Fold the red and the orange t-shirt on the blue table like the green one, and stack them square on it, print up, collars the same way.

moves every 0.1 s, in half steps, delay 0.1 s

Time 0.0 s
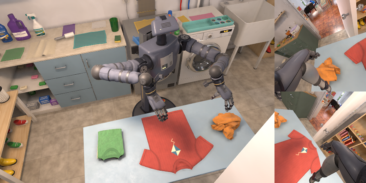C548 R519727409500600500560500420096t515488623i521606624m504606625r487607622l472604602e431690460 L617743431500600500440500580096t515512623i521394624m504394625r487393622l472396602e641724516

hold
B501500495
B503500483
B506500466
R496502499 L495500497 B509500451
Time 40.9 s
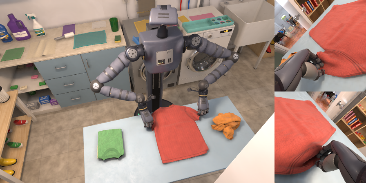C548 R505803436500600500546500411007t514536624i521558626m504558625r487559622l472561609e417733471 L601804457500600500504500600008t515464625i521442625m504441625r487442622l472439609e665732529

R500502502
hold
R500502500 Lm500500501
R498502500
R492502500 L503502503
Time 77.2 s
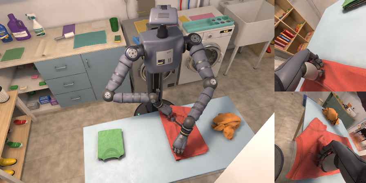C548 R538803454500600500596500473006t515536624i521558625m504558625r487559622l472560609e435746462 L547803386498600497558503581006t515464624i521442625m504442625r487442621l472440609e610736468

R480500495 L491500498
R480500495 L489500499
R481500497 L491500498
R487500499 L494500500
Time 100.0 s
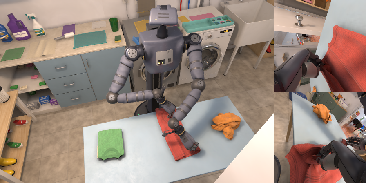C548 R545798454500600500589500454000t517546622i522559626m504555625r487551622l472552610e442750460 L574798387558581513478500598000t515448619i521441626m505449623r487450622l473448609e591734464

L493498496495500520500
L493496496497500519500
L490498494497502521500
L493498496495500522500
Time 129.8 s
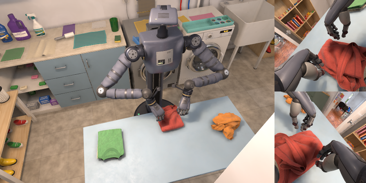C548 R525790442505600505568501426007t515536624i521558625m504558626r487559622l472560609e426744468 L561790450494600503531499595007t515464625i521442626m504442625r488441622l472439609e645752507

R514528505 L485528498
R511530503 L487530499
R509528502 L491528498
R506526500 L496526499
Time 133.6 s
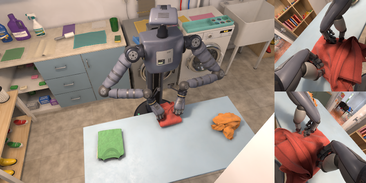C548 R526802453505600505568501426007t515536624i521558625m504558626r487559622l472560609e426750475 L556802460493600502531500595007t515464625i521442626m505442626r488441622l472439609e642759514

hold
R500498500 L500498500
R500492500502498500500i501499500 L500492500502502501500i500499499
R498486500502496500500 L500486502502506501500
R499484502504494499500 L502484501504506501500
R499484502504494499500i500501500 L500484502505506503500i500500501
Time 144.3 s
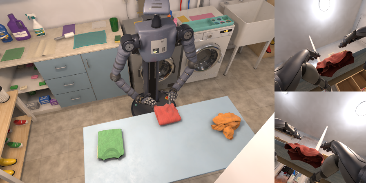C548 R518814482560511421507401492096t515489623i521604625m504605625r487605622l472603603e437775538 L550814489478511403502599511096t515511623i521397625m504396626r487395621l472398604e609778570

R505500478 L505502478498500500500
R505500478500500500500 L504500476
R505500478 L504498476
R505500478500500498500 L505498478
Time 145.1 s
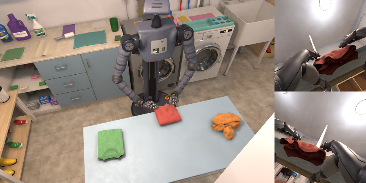C548 R521814472561509421505400493096t515489623i521604625m504605625r487605622l472603603e442776533 L552814479478509403502600509096t515511623i521397625m504396626r487395621l472398604e606779564

R502498485 L504498484
R503496487 L503496487
R503496489 L501494489
R503494489 L501494489
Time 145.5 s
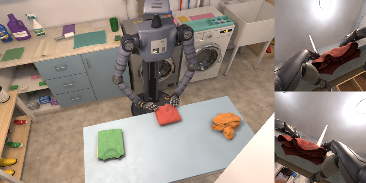C548 R521813469561509421505400493096t515489623i521604625m504605625r487605622l472603603e443776531 L553813476478509403502600508096t515511623i521397625m504396626r487395621l472398604e606778561

hold
hold
L500500500
hold
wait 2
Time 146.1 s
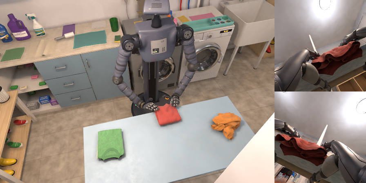C548 R522813467561509421505400493096t515489623i521604625m504605625r487605622l472603603e443776530 L553813474478509403502600508096t515511623i521397625m504396626r487395621l472398604e606778561

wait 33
R500494500t500502501i500498501m500497500r500497500l500498501 L500494502t500497501i499500500r500502500l499500500
R499488502t500505501i500495501m500495500l500499501 L500488502502500500500t500491503i500503501m500501500r500505500l500502501
R499486502500500502500t500507501m500499500r500495500l500497502 L500486502t500495501i500503500m500504500
R499488504t500512502i500494501m500499501r500494500l500496502 L499488504t500495500i500503500r500506500l500502501
R499490504t500502500i500498500m500499500l500498501 L499490504502500500500i500501499m500504499
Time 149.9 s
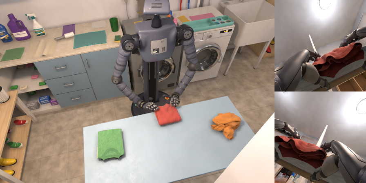C548 R521811468561510421506400492091t515494624i521599626m504601625r487602622l472602604e441775530 L553811475478510403502600509092t515505625i521400626m504397626r487399621l473402605e608778562

R499490502502500501500t500507501i500497500m500495500r500495500l500496502 L499490504t500497500i500502499m500504500r500505500l500503501
R500490502t500499499i500499499m500497500r500498500l500501500 L499490504t500497500i500502498m500505500l500502501
R499494504t500501499i500497499m500495500r500496500l500498501 L499492504502500500500t500495500m500505500r500505500l500503501
R498494507t500500499i500496500m500495500r500496500l500496502 L499494504i501489497m500505500
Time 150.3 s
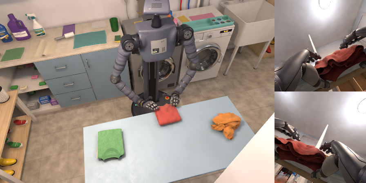C548 R521808468560511421507401491081t515501625i521596626m504598625r487595622l472598606e438774531 L553808476478510403502599510082t515502625i521407628m504403625r487405621l473406608e611777563

R498494507502500501500t500503500i500495500m500495500r500496500 L500494506502500500500t500496500m500505500r500505500l500503501
R500494506t500504500i500495500m500495500r500496500l500496502 L500494506502500500500t500497500i500492499m500505500
R499494504502500501500t500505500i500495500m500495500r500496500l500496502 L500496506502500500500t500494500i500507501m500501500r500500501l499500500
R499496504t500504500i500496500m500495500r500496500l500496501 L499496504502500500500t501484500i499515502m500503500r500500501l500499500
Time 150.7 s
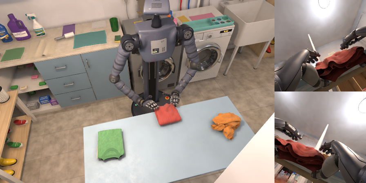C548 R521807470560512421508401490073t515503624i521590625m504593625r487591622l472594608e436773532 L553807477478512403503599512079t515497625i521396625m504409625r487410621l473409608e612777565

R499498504502500501500t500504500i500495500m500495500r500495500l500495501 L499498504502500500500t500496500i500508500m500505500r500505500l500505501
R499498504t500504500m500495500l500497500 L499498502502500500500t500499500i500509499r500504500
R499498504500500502500t500506500i500497500m500499500r500495500l500497499 L499498504502500500500t499501500i500508499m500505500r500505500l500507501
R499500502500500502500t501516499i500492500m500496500r500495500l499498499 L499498504502500500500i500510500m500505500r500505500
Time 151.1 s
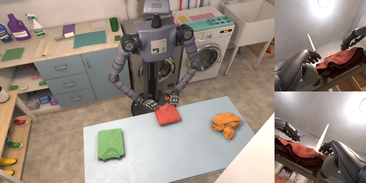C548 R521807471560514421508401489062t515508624i521584625m504586625r488585622l473584611e434773532 L553807478478514403503599514062t515489625i521409626m504414625r487413622l473413609e613776566

R500500502502500501500t500504500i500495500m500495500r500495500l499502499 L500500502502500500500t500494500i500500501m500502500r500504500
R500498502t500502500l500498499 L500500502502500500500t500499500i500503500m500503500l500502500
R500498502t499500500i500497500m500495500r500496500 L499500502502500500500t500497500i500504500m500505500r500505500l500503500
R499498502500500502500m500495500 L499498502502500500500t500497500i500509499r500505500l500503500
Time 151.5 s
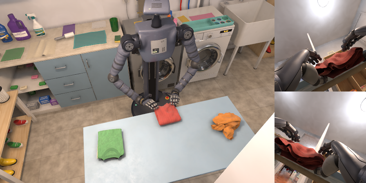C548 R521807471560516422510401487049t515516624i521579625m504581625r488579622l473582609e433772533 L553807478478516404504599515053t515486625i521417626m504418625r488418622l473417610e614776567

R499500504502500501500t500503500i500498500m500499500r500495500l500495500 L500498502i500505500m500505500r500505500l500503500
Rt501513498i500493499m500497499r500495500l500494500 L500500502502500500500t500496500i500505500m500505500r500505500l500503500
R500500502t500504500i500495500m500495500r500495500 L499500502t500496500i500505500m500505500r500505500l500503500
Rt500502500i500496500l500496500 Lt500496500i500506500m500505500r500505500l500503500
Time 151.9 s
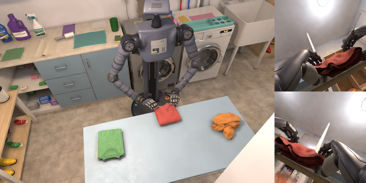C548 R521807472560517422510401486040t515521624i521575625m504578625r488574622l473577609e433772533 L552807479478517404504599516044t515483625i521424626m504424625r488424622l473421610e615776567

Rm500496501 Lt500495500l500503500
Rt500503500i500498500m500499500r500496500l500496500 Lt501488498i500506499m500503499r500506500l500509500
Rt501514497i500493499m500497499l500496500 Lt502476493i500512497m500507498r500506500l500509500
R500500502t502525493i500487497m500494498r500496500l500496500 L500498502t502472491i500515496m500509498r500506500l500508500
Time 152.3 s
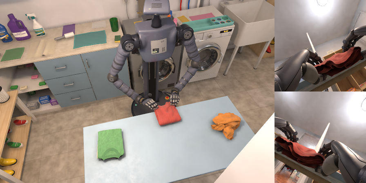C548 R521807472560517422510401486031t515525624i521570625m504572625r488569622l473571609e433772533 L552807479478517404504599517027t516473624i521432625m504430625r488431622l472428610e615776568

Rt502526491i500486496m500492498r500497500l500497500 Lt501482494r500505500l500505500
Rt501514495r500496500l500496500 Lt500496499i500505499r500505500l500504500
Rt500507498i499492498m500496499r500496500l500496500 Lt500499500m500503500r500504500l500504500
R498500500r500496500l500496500 Li500505499m500503500r500504500l500504500
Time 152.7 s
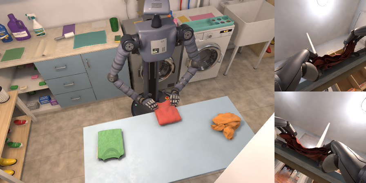C548 R521807472560517422510401486005t517543619i521562624m504565624r488566622l473568609e433772533 L552806479478517404504599517004t517457620i521439623m504437624r488437622l472435610e615776568

Rt501510496i499489497m500496499r500497500l500497500 Lt500495499i500506499m500504500
Rt501514494i500487496m500495499r500497500l500497500 Lt501487495i499511497m500506499r500502500l500502500
R500500502t502515493i500486496m501494499 L500500502t501484493i499512496m500506498r500502500l500502500
Rt502516493r500498500l500498500 Lt501483492i499514495m500507497r500503500l500503500
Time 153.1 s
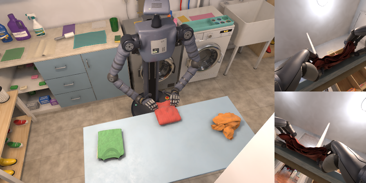C548 R520807472560517422510401486004t517543620i521562624m504563624r488561622l473563609e433772533 L552806479478517404504599517003t517458620i521440624m504440624r488441622l472439610e615776568

Ri499485495m500494499r500498500 Lt502482492
Rt501517492i499484494m500494498l500498500 Li500515495m501507498
Rt501518492m500493498r500498500l500498500 Lt502482492r500502500l500501500
Lt502482491i499516494m501508497l500501500
Rl500499500 L498502500t501481491i499517494r500502500l500502500
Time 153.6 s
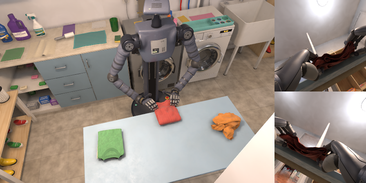C548 R521807472560517422510401486003t517543620i520562625m504562624r488558622l472560609e433772534 L552806479478517404504599517002t517457621i521440625m504441625r487444622l472442610e615776568

Rt502519491i500483494m500493497r500499500l500499500 Li499517494m500508497
Lt501480491
Ri499482494 Lm500509497r500502499l500501500
Rm501492497r500499500l500499500 Lt501479490i498517493
Li498518493l500501500
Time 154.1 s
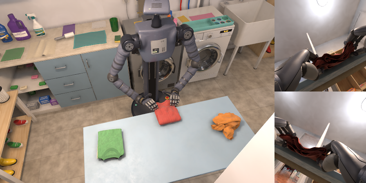C548 R521807472560517422510401486003t517543621i521562625m504562625r488557622l472559609e433772534 L552807480478517404504599517001t517457621i521441625m504441625r487446622l472444610e615776568

Ri500482493 L500500500i499518493m501509496
Rt502520490m500492497r500499500 Lt502479490r500501500
Lm500510496l501501500
Ri499482493 Lt502478490
Rl500499500 Lm500510496r500501500
Li499519493
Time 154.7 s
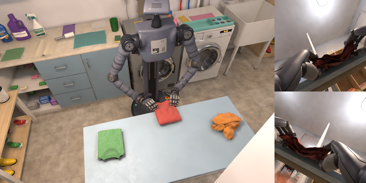C548 R521807472560517422510401486003t517543621i522561625m504561625r488556622l472558609e433772534 L552806480478517404504599517001t517457622i521441626m503441626r487447621l473446610e615776568

R500496500502500501500 L502498500502500501500t502478489r500501500l500501500
R500486500507500502500 L501486498507500502500
R500478498511500503500 L501476498513500503500i501520492m501511495r500502500
R500472498515500502500 L501472498515498502500t503477488i501520492
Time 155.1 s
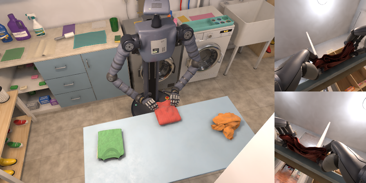C548 R521804472560521423512402482003t517543621i522561625m504561625r488555622l472557609e429770534 L552804479478522405503598522001t517457622i521441626m503442626r487449622l473447610e618775570

R499470496516500504500e470484514 L501472498515500502500t502477489
R501470496516500504500i498482493 L501470496516500504500l500501500
R501470496517500504500 L501468496516500504500
R502468493517500504500 L500468494517500504500t501476488
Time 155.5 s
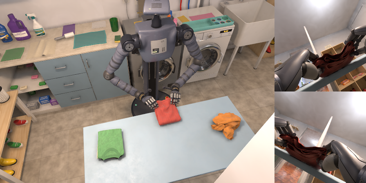C548 R521799472559531425514405472003t517543621i520561625m504561625r488555622l472557609e425767536 L553799478478531408500595532001t518458622i523441626m504443625r487450622l473447610e621773572

R502468491519500503500t502521490 L502468491519500503500m501510496
R501468487519500503500i500481493 L503468489520500505500
R502466485522502505500 L505466486522500505500
R504466484524502504500r500499500 L504466483522500505500
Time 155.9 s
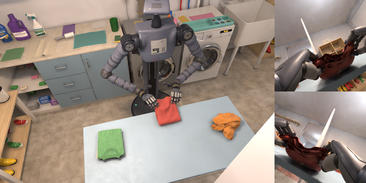C548 R521793469558544431517411458003t516543621i520561625m504561625r488555622l472557609e420764537 L553793477477544413497589545000t518458622i523441626m504443626r487450622l473448610e625771575

R504464483524500504500 L504466483524500504500
R503466481524500504500m501492497 L505466480524500506500
R503466479524500504500 L505466480524500506500
R505468478522500505500 L505466478522500505500
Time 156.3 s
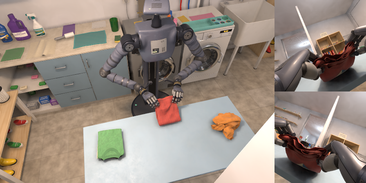C548 R522785465555559441520422441003t516542622i520560625m505560625r488554622l472557609e417762538 L554785472474559423494578562000t518458622i523442626m504443626r487450622l473448610e627769576

R504468476522500505500 L505468478524500504500
R506472476524500506500 L504472476524500506500
R506474474526500506500l500499500 L506474474524500506500
R505476470526500506500 L507476469524500504500
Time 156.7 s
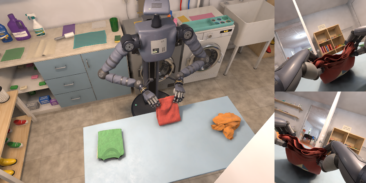C548 R523779461553569451523432430003t516542622i520560625m505560625r488554622l472557609e416759531 L555780468472569433491568573000t517458622i523442626m504443626r487450622l473448610e629768570

R506478467524500506500t502523489 L508476467526500504500
R508478465524500506500 L508476465526500506500
R507476463526500504500 L508478465524500506500
R505476464526500504500 L508478465524500506500
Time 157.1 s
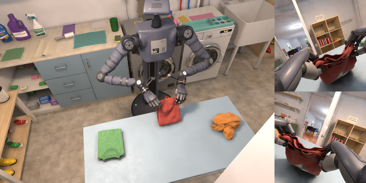C548 R525774453550580466526449418003t516542622i520560625m505560625r488554622l472556609e416751513 L557774461469580448489551585000t517458622i523442626m504443626r487450622l473448610e633762554

R506476466524500506500 L508476465524500504500
R506476467522500507500 L508474467524500504500
R507476469522500505500 L507476471522500505500
R506476474521500503500 L506474476520500505500
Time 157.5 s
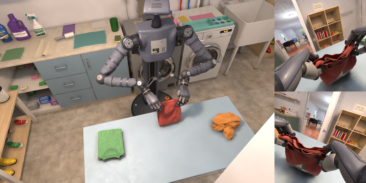C548 R526769447546586480527465410003t516542622i520560625m505560625r488554622l472556609e419745502 L558769454466586463487535593000t517458622i523442626m504443626r487450622l473448610e635756543

R505474480519500503500r500499500e510468460 L505472478519500503500
R504472483517500504500 L505472480517500504500
R502470483516500504500 L504472483516500504500
R502472483516500504500 L504472484516500504500
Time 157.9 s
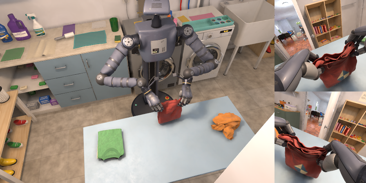C548 R527764443545589491528477407003t516542622i520560625m505560625r488554622l472556609e421740496 L559765450463589473486523596000t517458622i523442626m504443626r487450622l473448610e635751536

R504470484515500502500 L504470484515500502500e501468465
R505470486515500502500 L504468484515500502500
R503468487515500502500m500492497 L503468487515500502500
R500468485515500502500i500482493 L503470487515500502500
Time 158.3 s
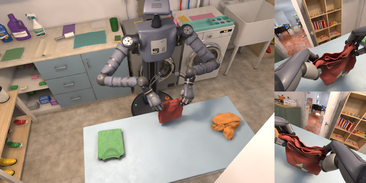C548 R527758440542591501529488405003t516542622i520560625m505560625r488554622l472556609e424735490 L560758447461591483486512598000t517458622i523442626m504444626r487450622l473448610e635745529

R503468487513500503500 L503468489513500503500
R503468489513500503500 L503468489513500503500
R501466489511500503500 L504466491511500503500
R500466492511500503500 L504466491511500503500
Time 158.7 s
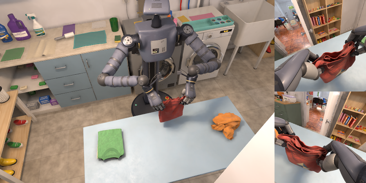C548 R528750438540591511529499404003t516542622i520560625m504560625r488554622l472556609e428730484 L560750445459591493486501599000t517458623i523442626m504444626r487450622l473448610e633739522

R500466494511500503500 L502466493511500501500
R501464496509500502500 L501464496509500502500
R501468496507500502500 L501468498507500502500
R500482500504500501500 L500482500504500501500
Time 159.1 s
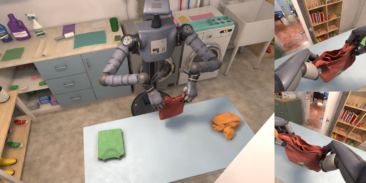C548 R528744437539591517529506404003t516542622i520560625m504560625r488554622l472556609e431727481 L561744444457590499486494599000t517458623i523442626m504444626r487450622l473448610e632736518

hold
hold
hold
hold
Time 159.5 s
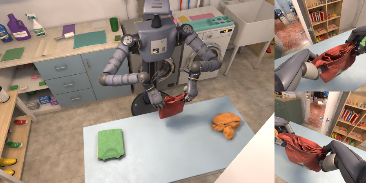C548 R528743437539590518529507404003t516542622i520560625m504560625r488554622l472556609e431726480 L561743444457590500486493599000t517458623i523442626m504444626r487450622l473448610e632734517

hold
hold
hold
hold
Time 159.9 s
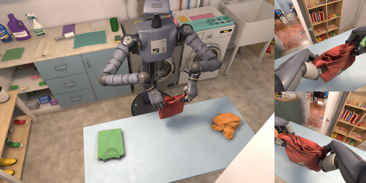C548 R528743437539590518529507404003t516542622i520560625m504560625r488554622l472556609e431726480 L561743444457590500486493599000t517458623i523442626m504444626r487450622l473448610e632735517

hold
B500500499
B500500495
B501500487
B501500478
R498500499 L498500499 B502500469
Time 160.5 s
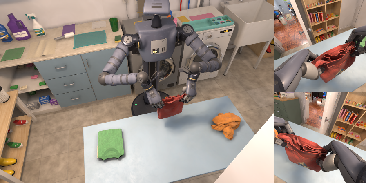C548 R525743437539591517526507404003t516542622i520560625m504560625r488554622l472556609e430726482 L558743443457590501488493599000t517458623i523442626m504444626r487450622l473448610e631735515

L496500499 B502500462
B502500456
R498500500 B502500450
B503500443
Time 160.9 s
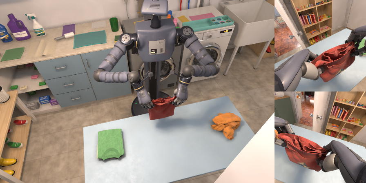C548 R508743436541590513515507401003t515542622i520560625m504560625r488554622l472556609e420726491 L541743439458590506500493600000t517458623i523442626m504444626r487450622l473448610e623735503

Ri500482493 L498498500 B504500437
R496500501 B504500432
B504500428
L498500500500502500500 B504500424
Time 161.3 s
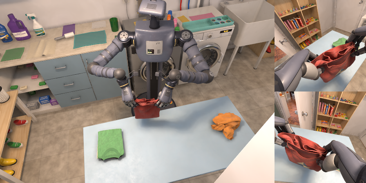C548 R481743440542590505495507400003t515542622i520560625m504560625r488554622l472556609e406726511 L514743436460590514519493598000t518458623i523442626m504444626r487450622l473448610e608734484

Lt501475488 B504500421
Ri500482493 L500498502 B504500418
B504500416
Lr500501500l500501500 B505500415
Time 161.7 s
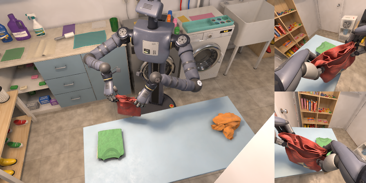C548 R446743455542590493469507405003t515542622i522559625m505560625r488554622l472556609e392726546 L477743442465590525545493589000t518458623i523442626m504444625r487450622l473448610e577734461

Ri498482493m500491496l500499500 Li497519492 B505500416
B504500416
R500498500t504524488 B504500418
B504500420
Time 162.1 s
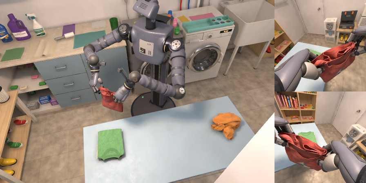C548 R421743473540590484449507414003t514542622i521559626m504561625r488554622l472555609e388726570 L448743454472590532564493577000t518458623i523442626m504445625r487451622l473449610e554734451

B505500423
B504500426
B504500431
B503500437
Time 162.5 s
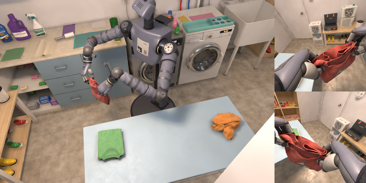C548 R398743500534590474429507430003t514542622i521559626m504561625r488554622l472555609e392726606 L420743474481590538581493558000t518458623i523442626m504445625r487451622l473449610e517734445

B503500443
B503500449
R503500497 L501500498 B503500455
R501500498 L501500498 B502500462
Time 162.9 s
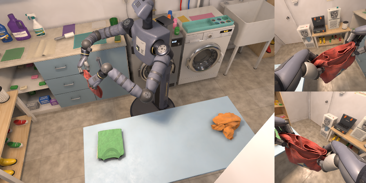C548 R389743518530590470420507441003t513542622i521559626m504561626r488554622l472555609e396726621 L406743489486590540588493546000t518458623i523442626m504445625r487451622l473449610e501734446

B502500470
R502498500 L504498499 B502500478
B501500485
R501500496 L501500496500498500500
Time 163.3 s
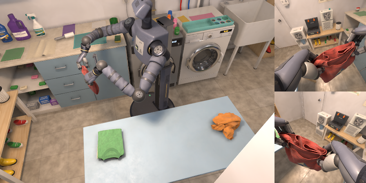C548 R384743529527590467415507448003t513542622i521559626m504561626r488554622l472555609e402726633 L399743499490590542592493538000t518458623i523442626m504445625r487451622l473449610e488734448

L501500498 B504500499
L502500500500500500500 B514500501
B525500501
B536500500
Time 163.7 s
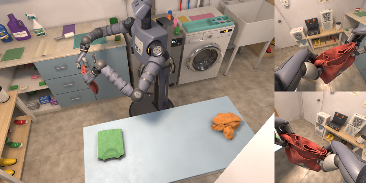C548 R380742526527590467415507448003t513542622i521559626m504561626r488554622l472555609e397726630 L396742496489590541592493539000t518458623i523442626m504445625r487451622l473449610e483734446

B546500499
L495502497 B554500499
B560500499
B564500499
